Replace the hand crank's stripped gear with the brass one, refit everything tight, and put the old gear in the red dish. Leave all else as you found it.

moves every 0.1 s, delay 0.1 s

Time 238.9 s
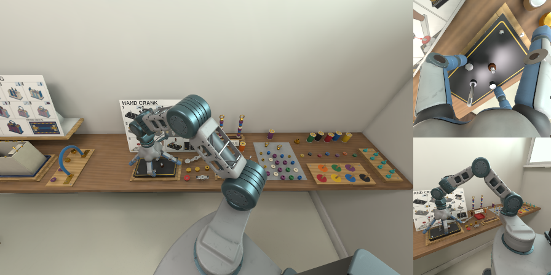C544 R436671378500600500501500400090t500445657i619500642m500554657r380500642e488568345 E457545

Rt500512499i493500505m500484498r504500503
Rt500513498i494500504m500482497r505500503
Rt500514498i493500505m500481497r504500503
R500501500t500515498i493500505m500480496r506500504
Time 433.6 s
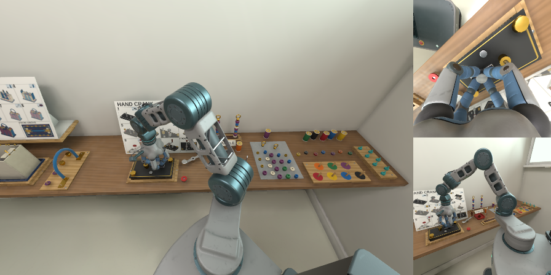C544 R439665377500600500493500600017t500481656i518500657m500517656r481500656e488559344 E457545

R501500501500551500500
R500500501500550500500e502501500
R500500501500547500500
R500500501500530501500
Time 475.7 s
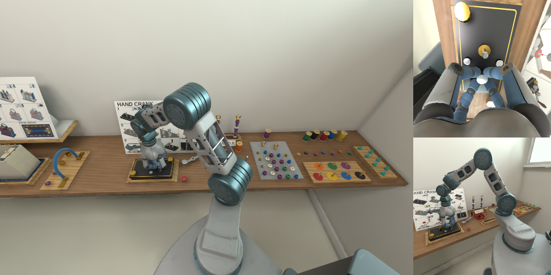C544 R439667376500600501564500577017t500483656i517500656m500519656r481500656e488559343 E457545

Rt499528482i463501471m497459468r539501470
R500498500500509500500t499528482i463501472m497459468r539501470
R500498500500522500500t499528482i463501472m497459468r539501470
R500498500500524500500t499527482i463501472m497459468r539501470
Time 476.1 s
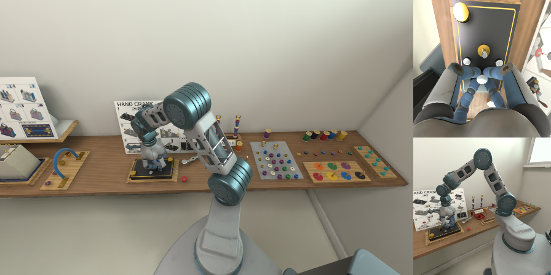C544 R439667376500600500568500574017t500483656i517500656m500519656r481500656e488559344 E457545

R500498500499514500500t499528482i463502472m497459468r539501470
R501498500499506500500t499528482i463502472m497459468r539501470
Rt499528482i463502472m497459468r539502470
Rt499528482i463502472m497459468r539502470
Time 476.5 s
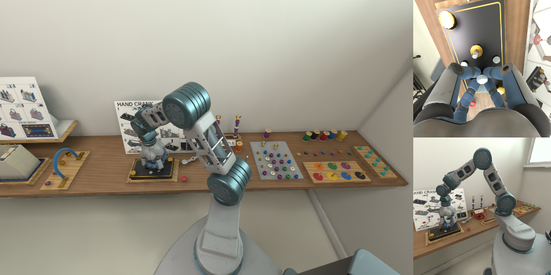C544 R439667376500600500581500559017t500483656i517500656m500519656r481500656e487558344 E457545

Rt499528482i463502472m497459468r539502470
R500498500500502500500t499521487i471501481m498467478r531501479
R500498500500496500500t500508496i489501495m499488494r512501494
R500498500499491500500t500499500i501500500m500501500r499500500
R501498500499493500500t500497500i503500500m500503500r497500500
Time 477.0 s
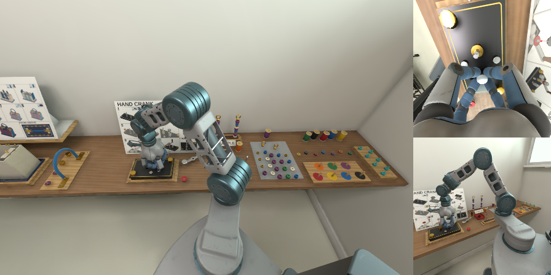C544 R439667376500600501578500562018t500482656i518500657m500519657r481500656e487558343 E457545

Rt500495500i504500500m500504500r496500500
Rt500490500i511500500m500510500r490500500
R500500500t500489500i512500500m500508500
Rt500494501i512500500r495500501
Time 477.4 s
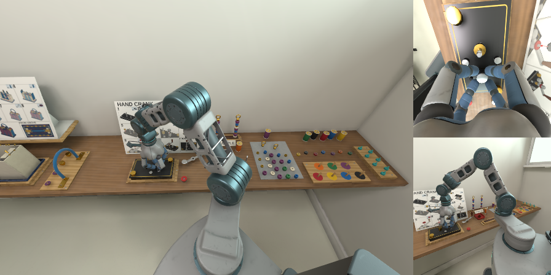C544 R439666376500600500574500567027t500477657i522500657m500523657r477500657e488558344 E457545

Ri505500500
Ri499500500
Rm500500501
R500500500
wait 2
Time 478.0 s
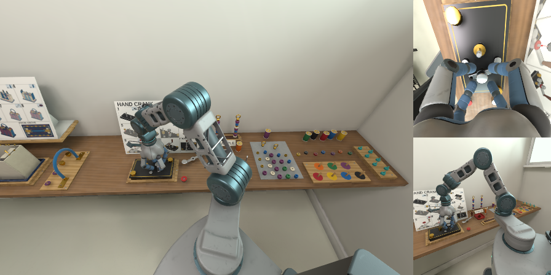C544 R439666376500600500574500567041t500469658i531500657m500530658r470500658e488558344 E457545

hold
hold
R500501500
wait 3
R500489500
R501480500500499500500
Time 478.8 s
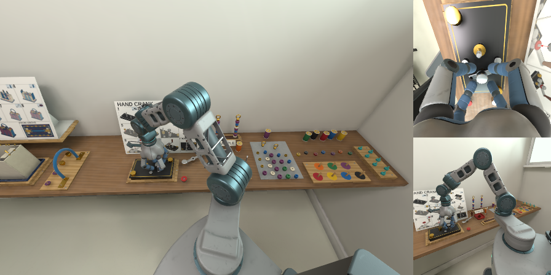C544 R439666376500600500574500567041t500469658i531500657m500530658r470500658e487558344 E457545

R504479502500494500500
R510483504500486500500
R520488508500471500500
R529491511500458499500
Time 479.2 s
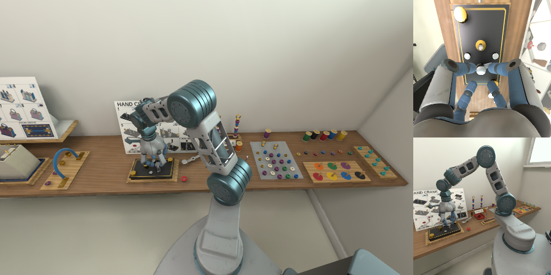C544 R440659377500600500570500572041t500469658i531500657m500530658r470500658e492556342 E457545

R534493514500451499500e525499499
R536496514500448500500
R536497514500447500500
R535497514500447500500
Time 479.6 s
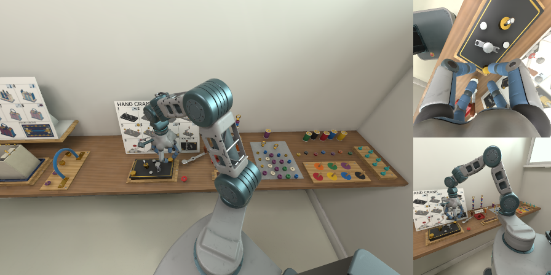C544 R455655382500600500505500600041t500469658i531500657m500530658r470500658e502555341 E457545

R535498515500447499500
R537499514500448499500
R535499513500450499500
R531499512500453500500
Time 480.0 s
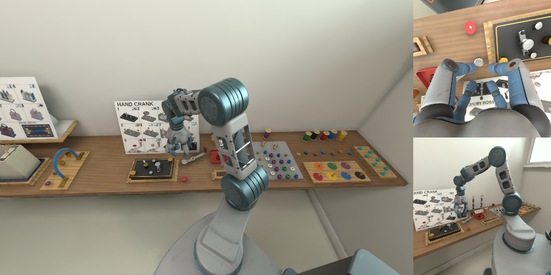C544 R470655388500600500433500574041t500469658i531500657m500530658r470500658e511554341 E457545

R525499510500463500500
R517499508500474499500
R508500504500486499500
hold
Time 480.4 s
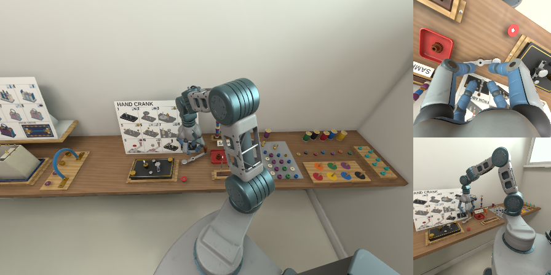C544 R481654392499600500405500531041t500469658i531500657m500530658r470500658e516554341 E457545

hold
R500500499
hold
hold
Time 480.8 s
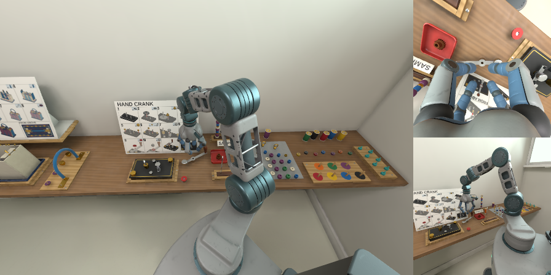C544 R482654393500600500403500524041t500469658i531500657m500530658r470500658e517554341 E457545

hold
R500512500m500501500r499500500
R499525501e496509509
R499535501
R500538500
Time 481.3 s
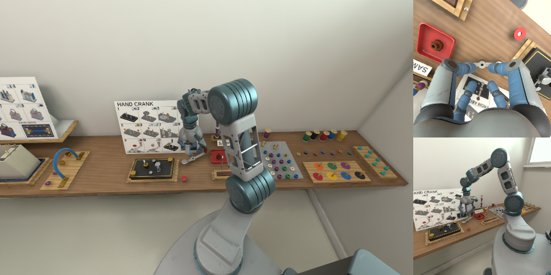C544 R482659393500600500403501524042t500469658i531500657m500531658r469500658e516555343 E457545

R499536500
R500530500
R500521500
R500514500
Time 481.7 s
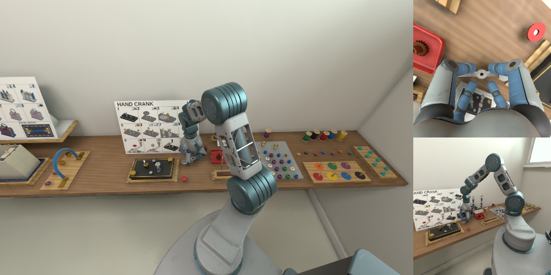C544 R482675393500600499403501524042t500470658i531500657m500531658r469500658e511561349 E457545

R500507500
hold
hold
Rt500505500i496500501m500494500r506500500
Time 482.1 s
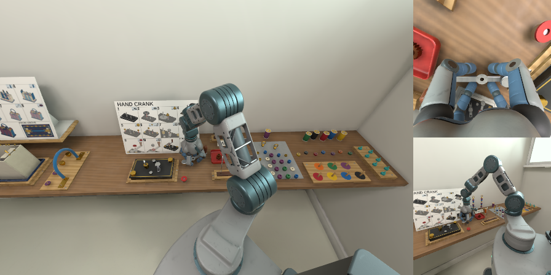C544 R482678393500600500403500524042t500470658i531500657m500531658r469500658e510562351 E457545

hold
Rt500505500i495500500m500494500r506500500
Rt500505500i494500500m500494500r506500500
Rt500505500i494500500m500494500r506500500
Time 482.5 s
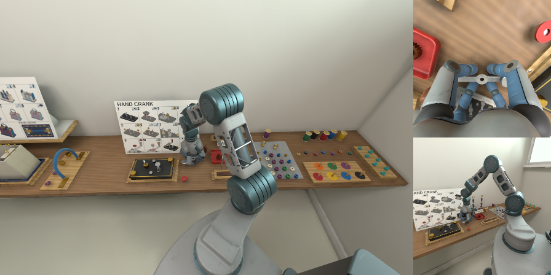C544 R482678393500600500403500524032t500474658i527500658m500526658r475500658e510562351 E457545

Rt500505500i495500500m500494500r506500500
Rt500505500i494500500m500494500r501500500
Rt500505497i492500496m500492496r509500496
Rt500516491i476500486m500476486r525500486
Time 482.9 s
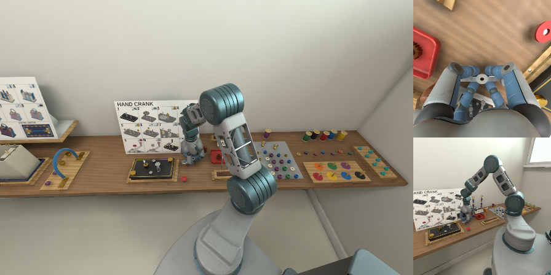C544 R482678393500600500403500524022t500479658i521500658m500521659r478500659e510562351 E457545

Rt500525484i463500474m500462473r539500473
Rt500527483i461500471m500459469r541500469
hold
hold
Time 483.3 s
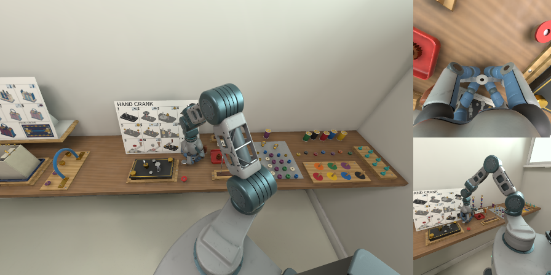C544 R482678393500600500403500524019t500481656i519500657m500519657r481500657e510562351 E457545

R499489500
R498478499500499500500
R493469498500497500500
R487463496500494500500
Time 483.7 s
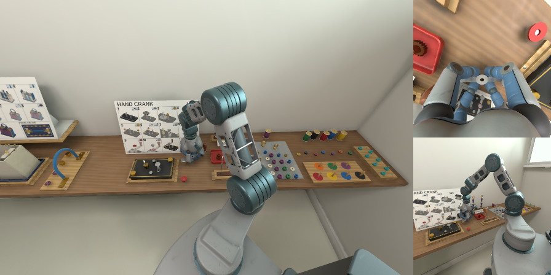C544 R481672393500600500403500523019t500481656i519500657m500519657r481500657e511560349 E457545

R478462494500490500500
R470464491500486500500
R463470489500483500500
R459475488500481500500
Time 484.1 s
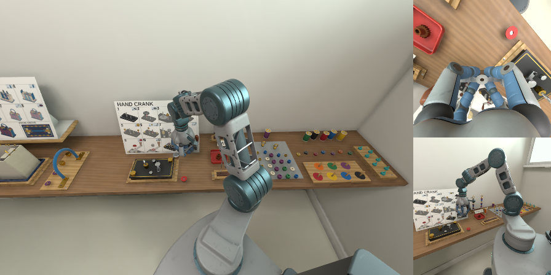C544 R473659391500600500400500509019t500481656i519500657m500519657r481500657e511555343 E457545

R457480487500479500500
R455483487500478500500
R454486486500478500500
R453489486500478500500e474507502
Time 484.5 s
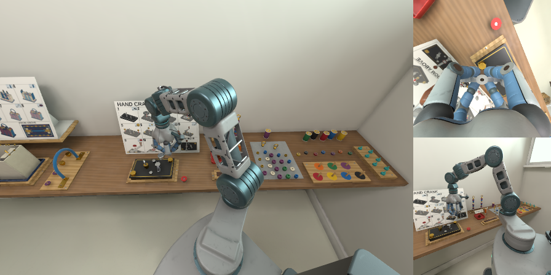C544 R452649384500600500403500475019t500481656i519500657m500519657r481500657e503554341 E457545

R455492486500479500500e474508502
R458494487500480500500e473508502
R462495489500482500500
R469497491500485500500
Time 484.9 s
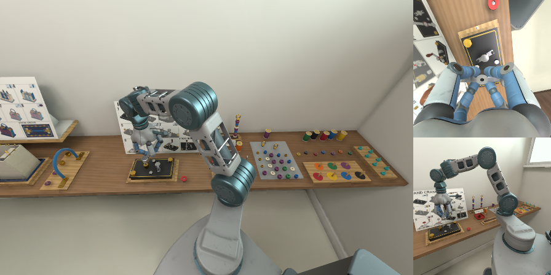C544 R435646379500600500414500450019t500481656i519500657m500519657r481500657e492557341 E457545

R478498493500490501500
R485499495500493501500
R492498497
R498499499500499500500
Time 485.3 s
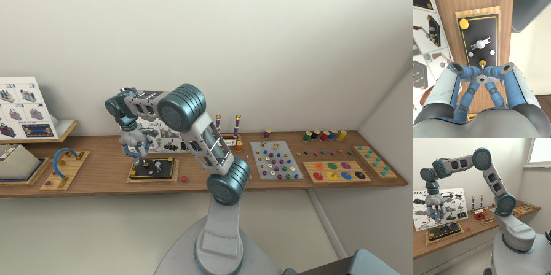C544 R424645376500600500424500435019t500481656i519500657m500519657r481500657e485559342 E457545

hold
hold
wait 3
R501510500m499459468
R501519500
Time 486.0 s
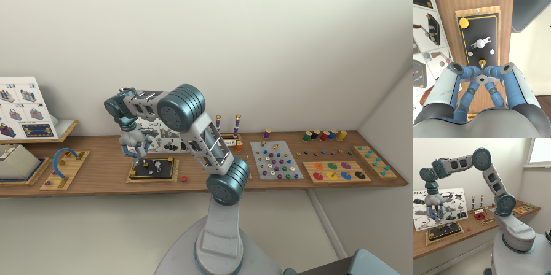C544 R424645376500600500424500435019t500481656i519500657m500519657r481500657e484559342 E457545

R501521500
R500516500
R500511500
R500507500
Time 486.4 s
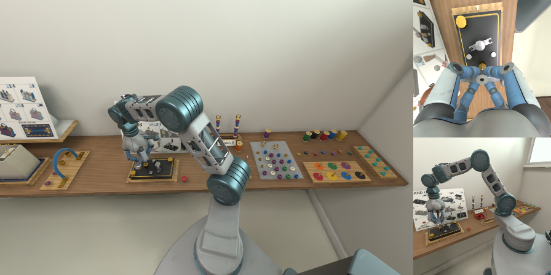C544 R424652376500600500424500435019t500481656i519500657m500519657r481500657e483561343 E457545

R500503500
hold
hold
R500506500
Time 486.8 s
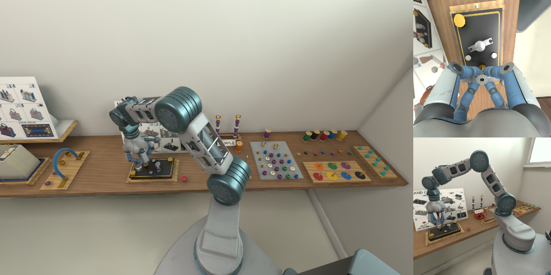C544 R424655376500600500424500435019t500481656i519500657m500519657r481500657e482561343 E457545

R500512500
R500515500
R500513500
R500510500
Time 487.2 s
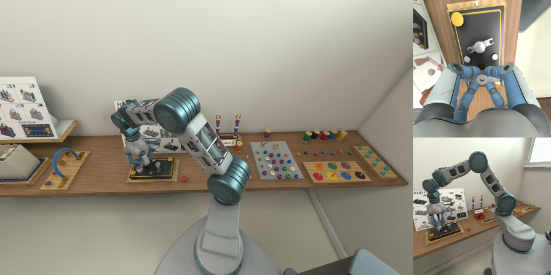C544 R424660376500600500424500435019t500481656i519500657m500519657r481500657e481563344 E457545

R500506500
R500503500
hold
hold
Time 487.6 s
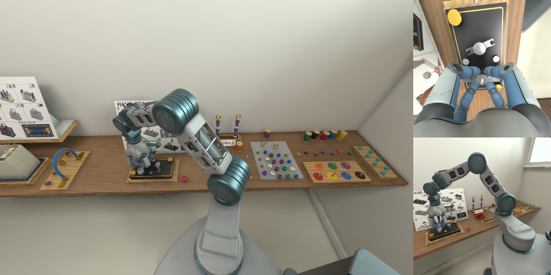C544 R424663376500600500424500435019t500481656i519500657m500519657r481500657e480564345 E457545

Rt500513493i479500488m499477487r523500487
Rt500499500i501500500m500500501r500500501
Rt500498500i502500500m500502500r498500500
Rt500497500i504500500m500504500r496500500
Rt500491500i509500500m500510499r490500499
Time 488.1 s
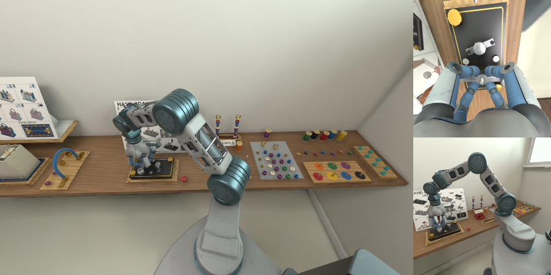C544 R424663376500600500424500435023t500479657i521500657m500521658r479500658e480564345 E457545

Rt500489500i510500500m500511499r489500499
Rt500493501i507500501m500507500r493500500
Ri503500500r498500500
Rt500501500
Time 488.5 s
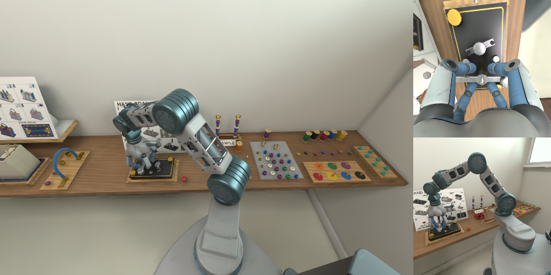C544 R424663376500600500424500435042t500469657i530500657m500530657r470500657e480564345 E457545

Rt500501500
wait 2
R500490500
R500480500
R500474499
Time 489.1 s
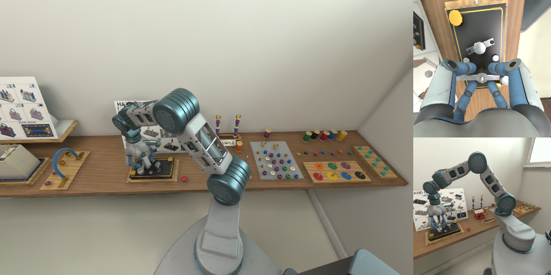C544 R424661376500600500424500435043t500469658i531500657m500532658r469500657e480563344 E457545

R501475499
R508482498
R517489495500499500500
R529495491500498500500
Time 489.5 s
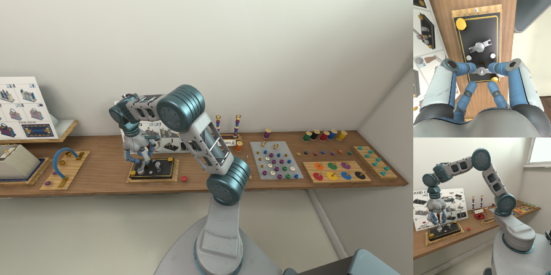C544 R426652376500600500424500435043t500469658i531500657m500532658r469500657e484560342 E457545

R538498489500497500500
R544502487499497500500
R548504486499497499500
R549507486
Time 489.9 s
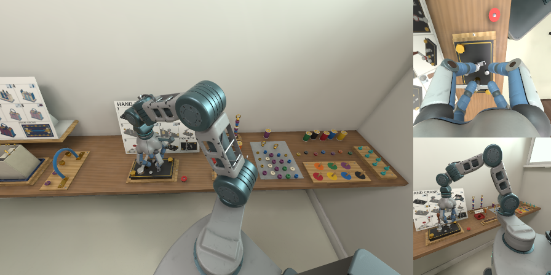C544 R443651370499600500427500432043t500469658i531500657m500532658r469500657e497554337 E457545

R548509486500498499500
R545512487500497500500
R541514488499497500500
R533515490499498499500
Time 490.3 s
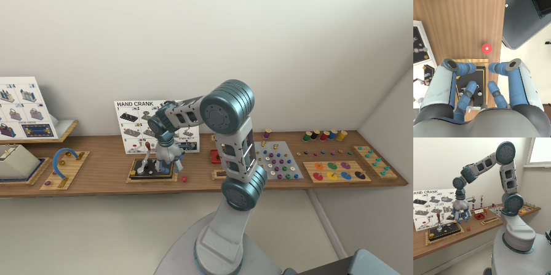C544 R461655365500600501429500429043t500469658i531500657m500531658r469500657e511551331 E457545

R525515493
R515513496500499500500
R507510498e503503500
R502506500e500503501
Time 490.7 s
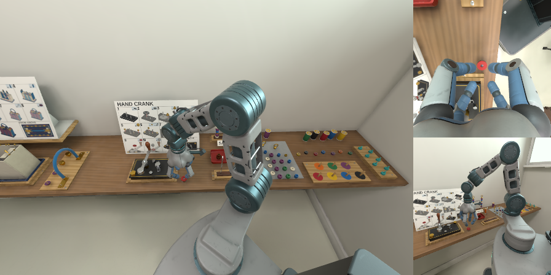C544 R472661362500600500431500428043t500469658i531500657m500531658r469500657e517550328 E457545

Re499501501
hold
hold
hold
hold
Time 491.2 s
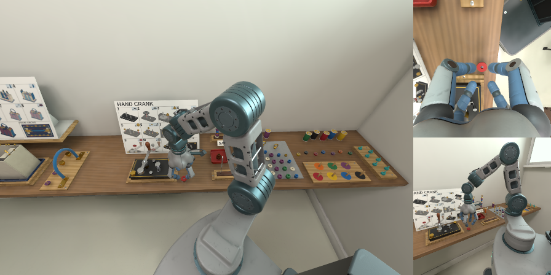C544 R473662362500600500431500427043t500469658i531500657m500531658r469500657e517551329 E457545

hold
R500510500
R499521500
R499526500
R499524500
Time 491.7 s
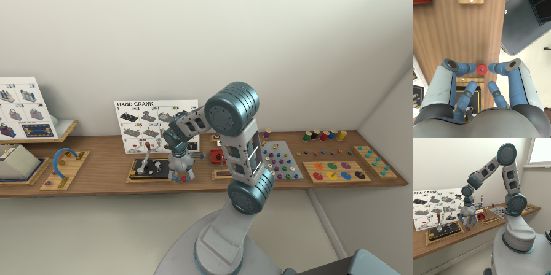C544 R472667362500600500431500427043t500469658i531500657m500531658r469500657e514552331 E457545

R500519500
R500513500
R501506500
hold
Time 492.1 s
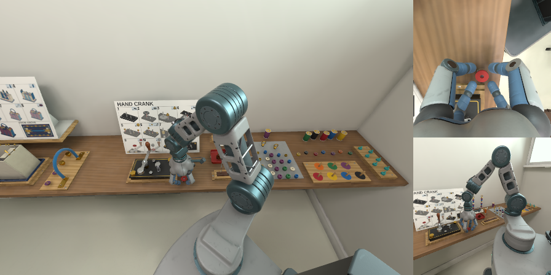C544 R472676362500600500431500427043t500469658i531500657m500531658r469500657e509554334 E457545

hold
hold
Rt500505500i495500500m500495500r504500500
hold
Rt500505500m500495500r504500500
